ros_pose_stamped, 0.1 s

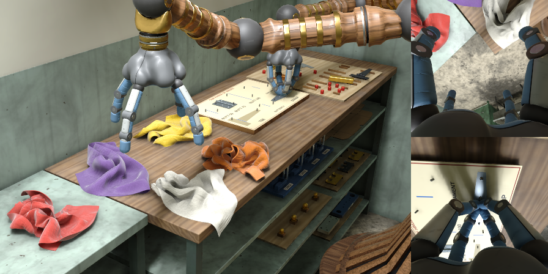R 577 -138 39, -2 1 -100, -67 74 2, 3, tips 0 -11 179, 12 0 179, 0 12 179, -11 0 179. L 520 800 259, 0 0 -100, 0 -100 0, 195, tips 0 110 179, 110 0 179, 0 -110 179, -110 0 179. Base. Camera -95 1694 746, 43 -79 -43, -87 -49 2
right_pose: {position: {x: 0.5774, y: -0.1381, z: 0.0391}, orientation: {x: 0.358, y: -0.934, z: -0.010, w: 0.008}}
right_gripper: {position: 0.0034}
right_thumb: {thumb_x: 0.0000, thumb_y: -0.0108, thumb_z: 0.1789}
right_index: {index_x: 0.0116, index_y: -0.0002, index_z: 0.1795}
right_middle: {middle_x: -0.0005, middle_y: 0.0122, middle_z: 0.1793}
right_ring: {ring_x: -0.0111, ring_y: 0.0001, ring_z: 0.1791}
left_pose: {position: {x: 0.5196, y: 0.8000, z: 0.2587}, orientation: {x: 1.000, y: 0.000, z: -0.001, w: 0.000}}
left_gripper: {position: 0.1954}
left_thumb: {thumb_x: 0.0000, thumb_y: 0.1097, thumb_z: 0.1788}
left_index: {index_x: 0.1098, index_y: 0.0000, index_z: 0.1788}
left_middle: {middle_x: 0.0000, middle_y: -0.1098, middle_z: 0.1788}
left_ring: {ring_x: -0.1098, ring_y: 0.0000, ring_z: 0.1788}
base: {forward: 0.0000, left: 0.0000, turn_left: 0.000}

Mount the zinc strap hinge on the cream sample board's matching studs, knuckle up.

right_pose: {position: {x: 0.5774, y: -0.1381, z: 0.0393}, orientation: {x: 0.357, y: -0.934, z: -0.010, w: 0.008}}
right_gripper: {position: 0.0052}
right_thumb: {thumb_x: 0.0000, thumb_y: -0.0148, thumb_z: 0.1789}
right_index: {index_x: 0.0146, index_y: -0.0002, index_z: 0.1785}
right_middle: {middle_x: -0.0004, middle_y: 0.0142, middle_z: 0.1783}
right_ring: {ring_x: -0.0141, ring_y: 0.0001, ring_z: 0.1781}
left_pose: {position: {x: 0.5195, y: 0.8001, z: 0.2586}, orientation: {x: 1.000, y: 0.000, z: -0.001, w: 0.000}}
